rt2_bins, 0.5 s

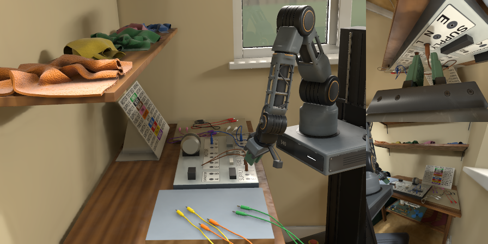R 357 17 92, 12 -53 -84, 95 30 -5, 18. Base. Camera 1025 1190 676, -32 -90 -31, -93 35 -6

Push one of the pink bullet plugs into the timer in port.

0 135 75 159 128 179 175 207 128 128 128
